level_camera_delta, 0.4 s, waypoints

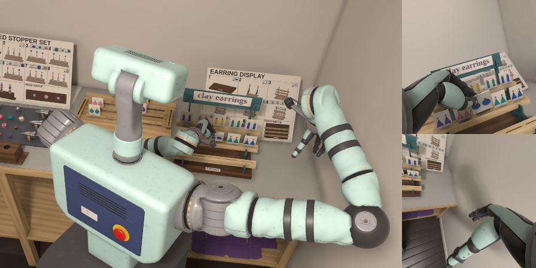R 369 667 731, -23 96 -13, 83 26 50, 81, tips 13 -10 103, 18 89 104, 3 90 105. L 144 874 1022, 57 73 38, 6 43 -90, 0, tips 12 -33 105, 18 -42 105, 3 -44 105. Base. Camera 1089, 7 65 76, 99 -11 0

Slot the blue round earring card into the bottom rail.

R500500500 L632579485508500494500t503488496i499506498m500503498 B500500500
